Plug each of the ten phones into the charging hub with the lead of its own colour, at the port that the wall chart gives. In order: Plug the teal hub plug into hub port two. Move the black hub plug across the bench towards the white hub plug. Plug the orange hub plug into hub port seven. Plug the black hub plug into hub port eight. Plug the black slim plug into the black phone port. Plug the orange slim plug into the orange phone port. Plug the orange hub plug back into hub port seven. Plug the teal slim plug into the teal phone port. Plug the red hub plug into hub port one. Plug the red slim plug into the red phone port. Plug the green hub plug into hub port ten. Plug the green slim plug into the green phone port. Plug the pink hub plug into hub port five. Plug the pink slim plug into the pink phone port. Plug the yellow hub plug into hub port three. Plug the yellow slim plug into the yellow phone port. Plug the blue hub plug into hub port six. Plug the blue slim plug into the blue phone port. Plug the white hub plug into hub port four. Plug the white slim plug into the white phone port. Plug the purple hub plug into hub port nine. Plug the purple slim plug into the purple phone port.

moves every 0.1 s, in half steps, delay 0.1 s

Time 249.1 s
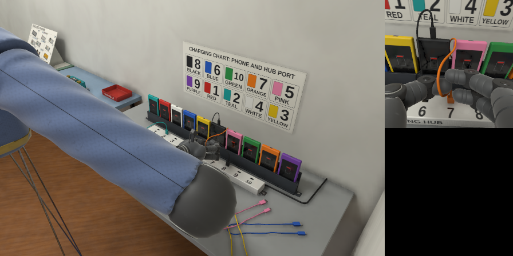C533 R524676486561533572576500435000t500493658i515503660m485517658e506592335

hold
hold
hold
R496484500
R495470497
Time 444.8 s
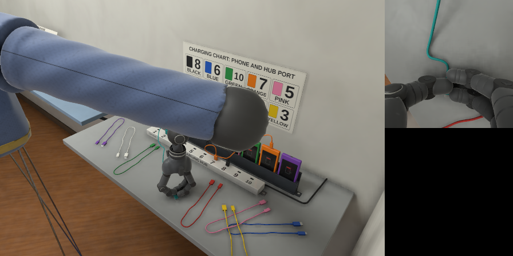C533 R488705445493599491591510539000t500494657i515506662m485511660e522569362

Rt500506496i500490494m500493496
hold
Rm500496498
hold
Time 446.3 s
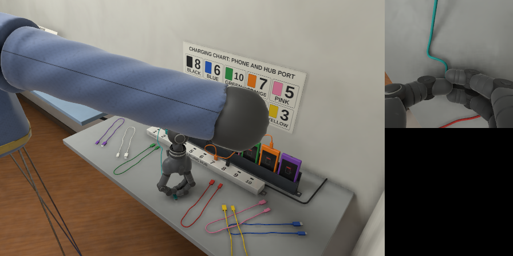C533 R488704445493599491591510539000t500493656i515505660m485509658e522568362

R497490501t500491501
hold
Ri500502500
hold
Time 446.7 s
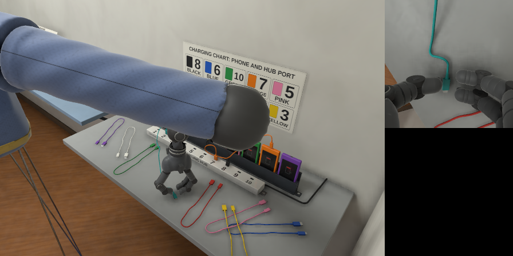C533 R488702445493599491591510539019t500479659i515520661m485520660e522568361

hold
hold
hold
hold
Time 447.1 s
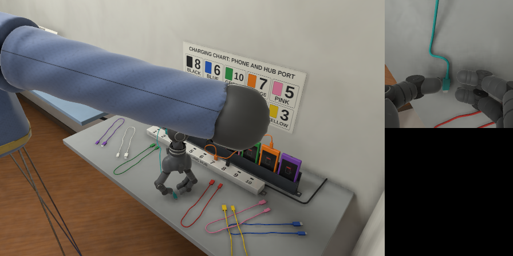C533 R488702445493599491591510539020t500478659i515520660m485520660e522568361

hold
hold
R494502494497504496500t500501500i500499500m500499500
R491506491495506493500t500503499i500497499m500497499
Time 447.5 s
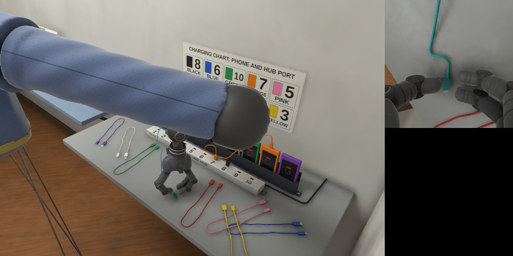C533 R488702445493599491591510539020t500478659i515520660m485520660e522568361

R490506492t500502500i500498500m500498500
R494500499499500497500t500503499i500497499m500497499
Rt500499500i500499500m500500501
Rt500500501m500500501
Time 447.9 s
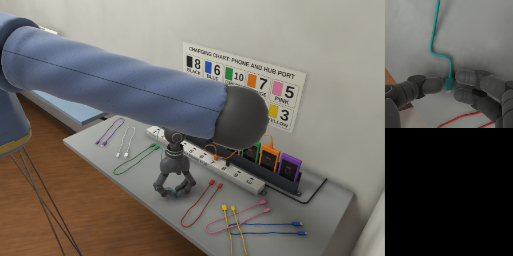C533 R487704443496599489593508537015t500481658i515518660m485518660e522569363

Rm500501500
hold
R497498501
R497502501503500499500
R495506502
R496506500503498499500
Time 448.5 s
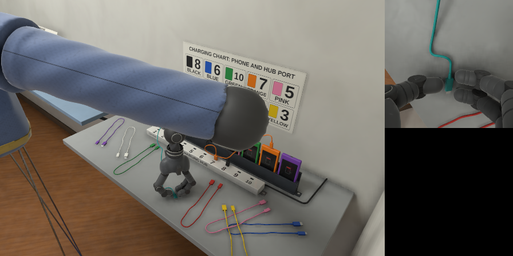C533 R487704444496599490593507537015t500480659i515518660m485519660e522569362

R497506501
R497506501
R497506501
hold
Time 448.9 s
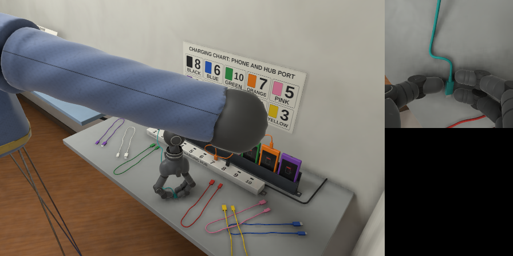C533 R487706444497600491592507538015t500480659i515517660m485519660e522570362

R497496501i500501501
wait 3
Ri500501501
hold
Rt500505499i500496500m500495500
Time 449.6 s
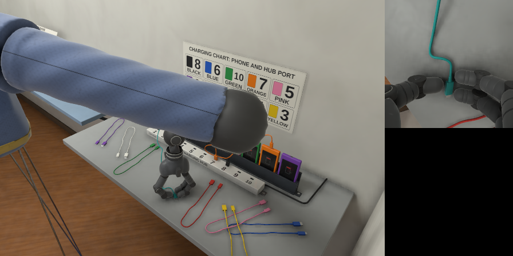C533 R487706444497600491592507538015t500480659i515518660m485519660e522570362

Ri500495500
Rt500505500m500495500
Rt500504500i500495500m500495500
Rt500498500i500495500m500500501
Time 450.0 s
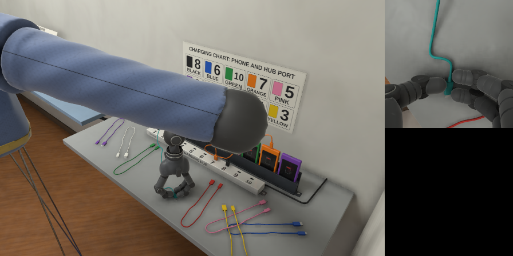C533 R487706444497600491592507538006t500485659i515513660m485514660e522570362

Ri500495500m500501500
Ri500495500
Ri500495500
Ri500495500
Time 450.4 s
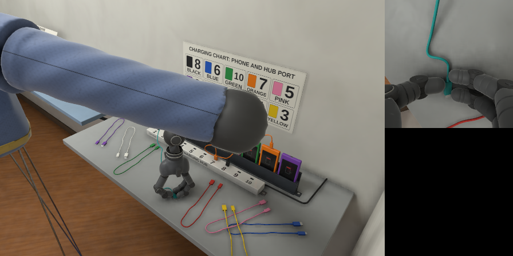C533 R487706444497600491592507538006t500483658i515508660m485515660e522570362

Rt500502499i500499499m500498499
Rt500504498i500498498m500497498
hold
Rt500504499m500497499
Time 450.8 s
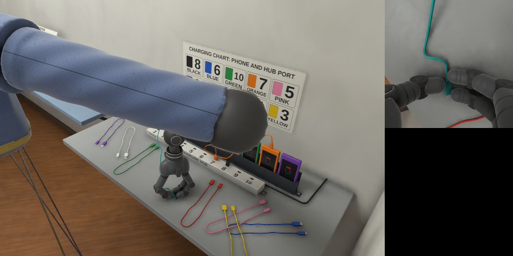C533 R487706444497600491592507538004t500484658i515507660m485514660e522570362

hold
Rt500504499i500497498
R498498499t500503499i500498499
hold
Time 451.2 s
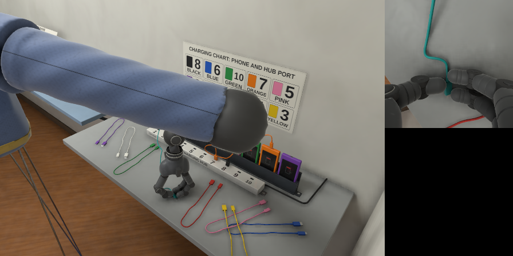C533 R487706444497600491592507538003t500485658i515507660m485514660e522570362

hold
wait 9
R498496499500502504500t500502499i500499499m500498499
R499492497499502506500t500499500i500503500m500500499
Rt500497501i500509500m500503500
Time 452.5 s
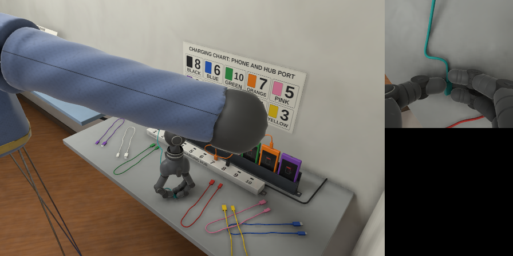C533 R487706443495599491592508537004t500485658i515508660m485514660e522570362

Rt500496501i500510500m500504500
hold
hold
hold
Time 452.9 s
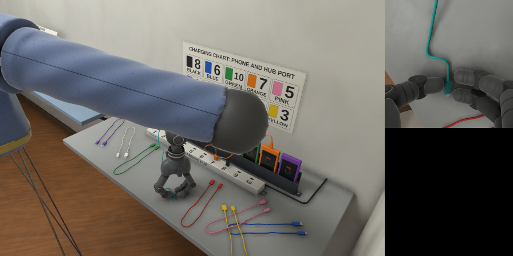C533 R487705443494599491592509537013t500481659i515517660m485517660e522570361

Rt500505500i500496500m500497500
Rt500506500i500495500m500495500
Rt500506500i500495500
Rt500504500i500495500m500495500
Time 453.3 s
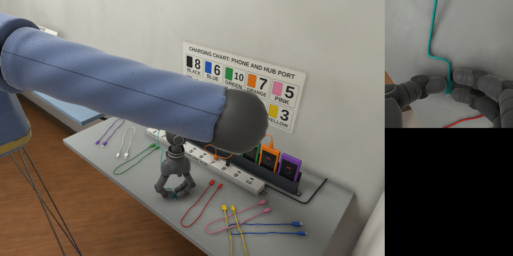C533 R487705443494599491592509537006t500485659i515514660m485515660e522570361

Rt500499500i500495500m500500499
Ri500495500m500500499
Rt500502498i500499499m500498499
Rt500506496i500497497m500495498
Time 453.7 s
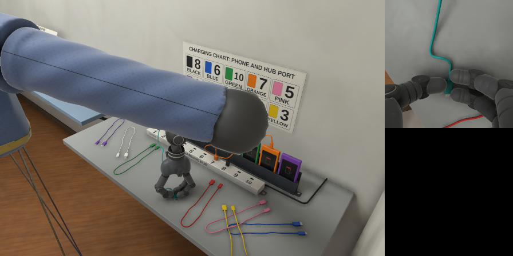C533 R487705443494599491592509537004t500485659i515510661m485514660e522570361

Rt500509495i500495496m500492497
Rt500509495i500494496m500492496
hold
hold
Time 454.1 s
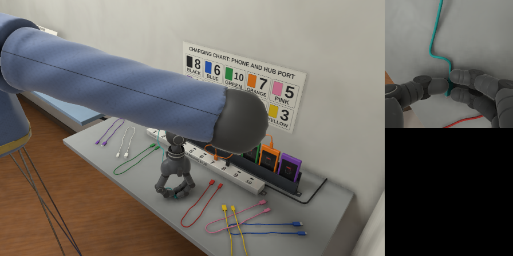C533 R487705443494599491592509537001t500488657i515510660m485514661e522570361

hold
hold
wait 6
Rt500506497i500495497m500492496
Rt500500499i500500498m500498497
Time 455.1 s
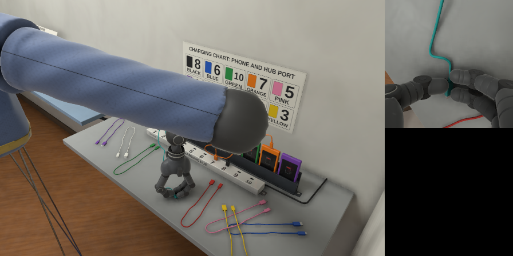C533 R487705443494599491592509537001t500488657i515510660m485514661e522570361

Rt500493501i500507500m500504499
Rt500490502i500510500m500507499
Rt500490502i500510501
Rt500495501
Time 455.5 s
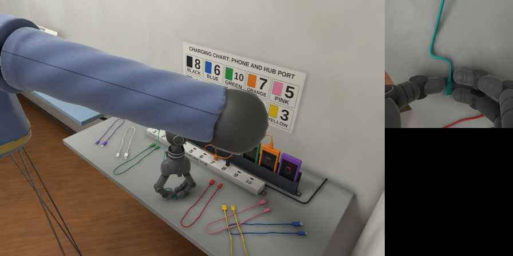C533 R487705443494599491592509537014t500481659i515517660m485518660e522570361

Ri500502500
hold
hold
hold
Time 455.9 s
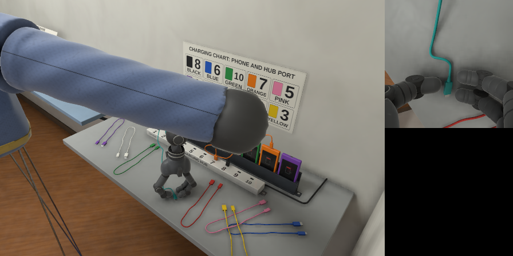C533 R487705443494599491592509537020t500478659i515521660m485521660e522570361

R497496501
R497494501
R497490501501500498500
R496488500506502494500
R496488500509504491500
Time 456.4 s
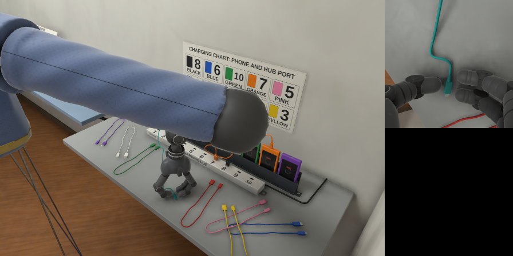C533 R487705443494599491592509537020t500478659i515521660m485521660e522569361

R495488497510506490500
R496490498509504491500
hold
hold
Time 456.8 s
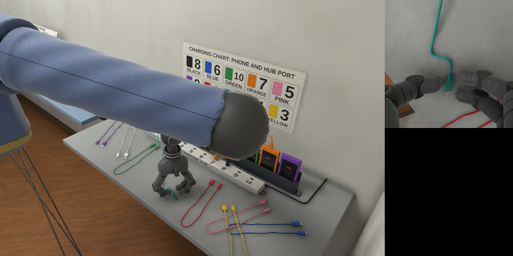C533 R487703443500600497594501535020t500478659i515521660m485521660e521569355

hold
hold
hold
hold
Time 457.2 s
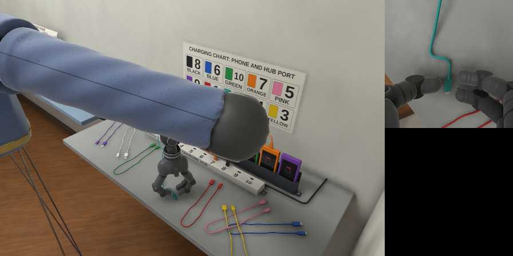C533 R487703444501600498594500534020t500478659i515521660m485521660e520569355

hold
R497494501
R500492500
R512492500498506504500
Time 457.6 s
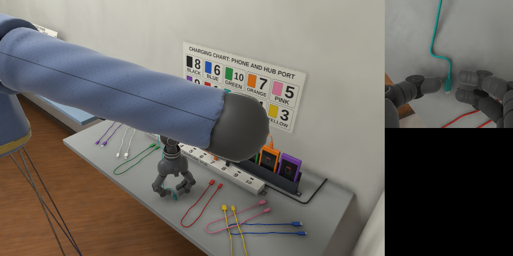C533 R487702443500600498594500534020t500478659i515521660m485521660e520569355

R522496498495510509500
R518504501496508507500
R506510501
R497510501
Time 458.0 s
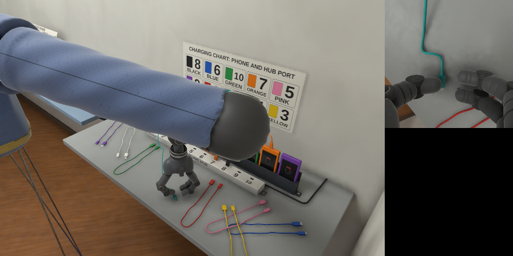C533 R490703443496600496595505530020t500478659i515521660m485521660e521568355

R494506499
R492504498
R492504498
R494504499
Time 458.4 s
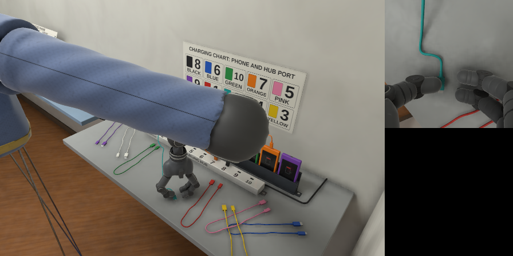C533 R490705443496600496595505530020t500478659i515521660m485521660e520569355

hold
hold
hold
R492500498t500505501i500495500m500495500
R488498498500500500500
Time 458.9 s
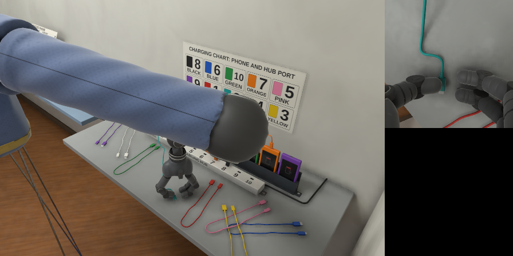C533 R489705443496600496595505530019t500479658i515521660m485521660e520569355

R479500500499500502500i500495500
R477500505495500504500t500503501i500495500m500495500
R483502506494500506500t500502501i500495500m500495500
R494502506494500506500t500502501i500495500e505498521
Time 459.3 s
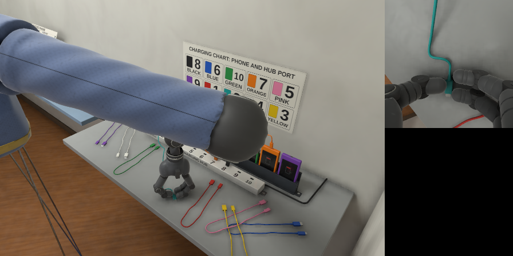C533 R486705443494600494595507530007t500485658i515514660m485515660e520570356

Rt500504500i500495500m500501500
Rt500499500i500495500
Rt500502498i500498499m500498499
Rt500505497i500496497m500494498
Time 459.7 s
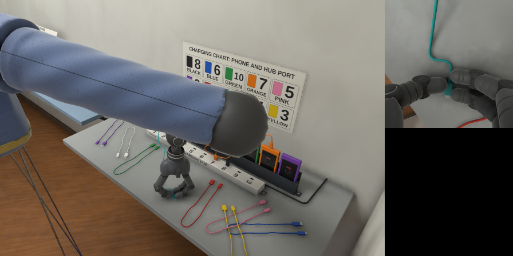C533 R486706444492599492595510530004t500486659i515510661m485514660e521570359

R498498499t500509495i500494496m500491497
Rt500509495i500493495m500491496
hold
hold
hold
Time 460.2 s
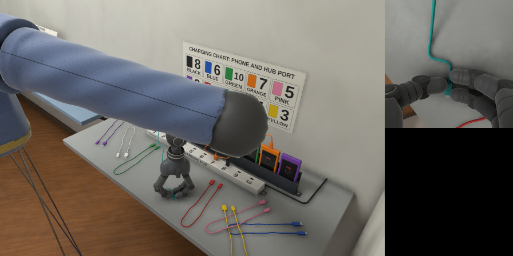C533 R486706444492599492595510530003t500486659i515510661m485514660e521570359

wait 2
R500480500t500510494i500492495m500490495
R505460503501498498500t500511494
R524436515513492498500m500489495
R539424528526484498500
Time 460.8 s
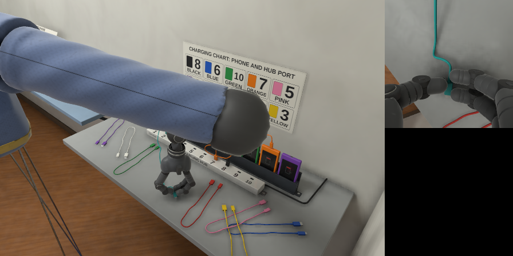C533 R487701444493600493595509531003t500486659i515510661m485514660e521568358

R540432543543478492500
R529450555556472485500
R515460568563472477500e457490380
R505464578565476474500e457498396
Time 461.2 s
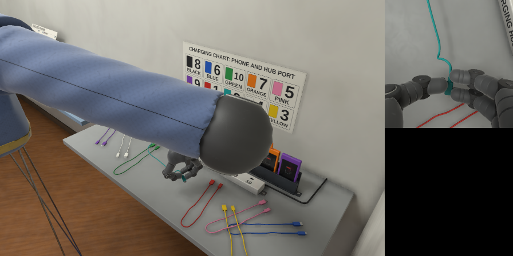C533 R495689455498597524588490547003t500486659i515510661m485514661e517562339

R495466588559482471500
R488468592556486469500
R479468600552492467500
R470468607548498467500
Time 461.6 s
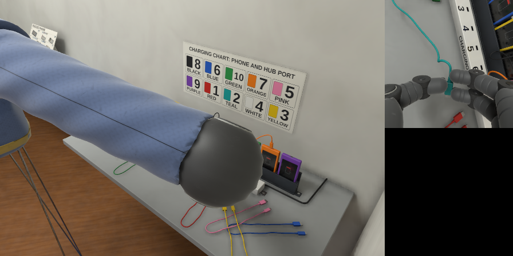C533 R494682474511580560576455546003t500486659i515510661m485514661e511564327

R461466616545502468500e502578547
R452466624542508470500
R447466624538516477500
R447470617534522492500e487628602
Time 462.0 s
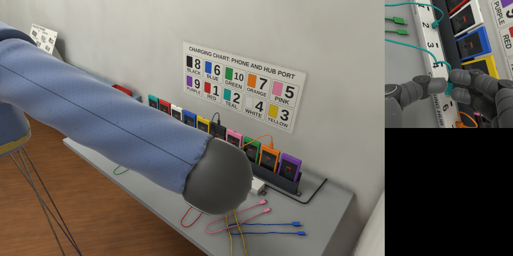C533 R487674499527556578565429528003t500486659i515510661m485514661e512580336

R449470609534526501500e479624607
R447472603534528509500e469624613
R445474600534530517500e457626616
R446474598535532524500e445624616
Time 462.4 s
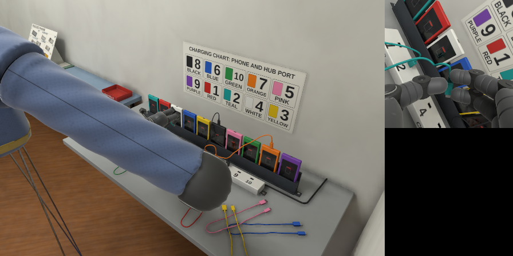C533 R478668521540539583570428500003t500486659i515510661m485514661e508604358

R446474598536532529500e433620616
R447476596540532531500e425614616
R447476596541530534500e416606618
R444474597542530535500e409598619
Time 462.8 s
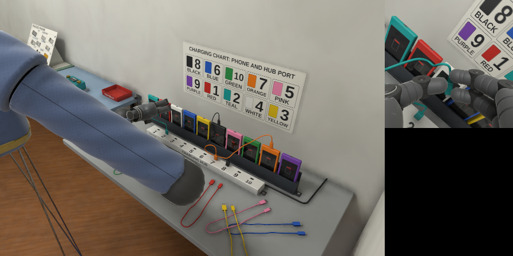C533 R469662541551528582580449467003t500486659i515510661m485514661e496628382

R443474599542528535500e402588619
R440476604542526535500e396578623
R440476609541524534500e391568623
R447480601531518526500e387564597
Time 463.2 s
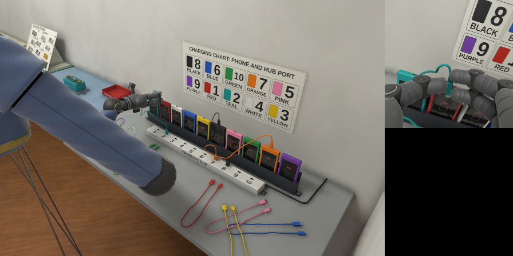C533 R459657562560518578580483442003t500486659i515510661m485514661e477646407

R457488586521512516500e385562564
R474496559e414546532
R486500533504502502500e448526515
R495502513e479510505
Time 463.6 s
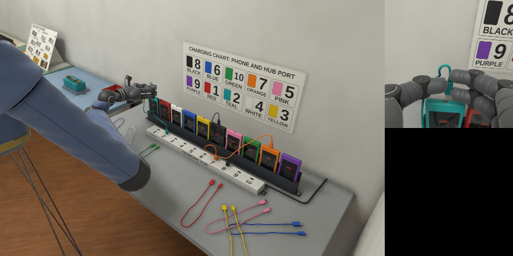C533 R453655578564515575576499435003t500486659i515510661m485514661e456657422

hold
R496500503
hold
hold
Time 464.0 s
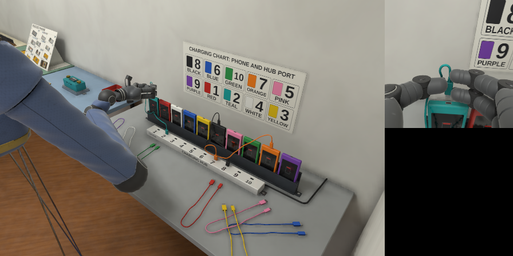C533 R452656579564515575576499435003t500486659i515510661m485514661e453659422

hold
hold
R498500499
R499504497501496498500
R499508497500492496500
